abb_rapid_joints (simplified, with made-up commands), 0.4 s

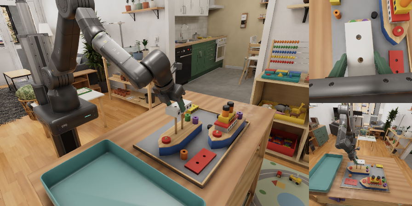R joints -5 53 69 -145 -61 76, 664 215 964, -1 50 -87, 100 2 0, 56. Torso joints 479. Base. Camera 1042 -306 1271, -63 66 -41, 74 67 -6
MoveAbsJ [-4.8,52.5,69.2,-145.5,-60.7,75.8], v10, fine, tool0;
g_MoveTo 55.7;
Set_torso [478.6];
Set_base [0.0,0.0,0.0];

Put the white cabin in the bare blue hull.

MoveAbsJ [-4.8,54.7,70.3,-144.3,-58.1,73.6], v80, fine, tool0;
g_MoveTo 45.5;
Set_base [-0.1,0.1,0.0];
